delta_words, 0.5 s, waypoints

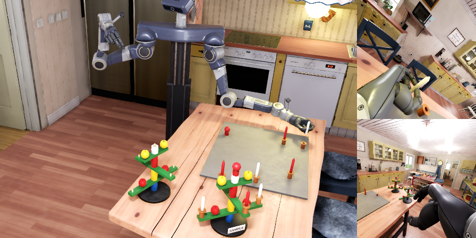R -282 590 1962, 55 74 -38, -6 -42 -90, 46, tips 15 16 125, 23 77 126, 6 78 126, -10 40 66, -21 39 59. L 762 979 1791, 8 19 -98, -100 -3 -9, 1, tips 17 -34 106, 19 -57 107, 6 -44 67, -10 -41 60, -22 -40 55. Base. Camera 1063, 2 46 89, 100 -4 0

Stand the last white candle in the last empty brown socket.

R right 0 open 1t500500500m500500500r500501499l500501499 L left 13 down 1 near 30 tipaway 0 close 1t501497499i500503499m500499499r500500499l500500500 B500500500
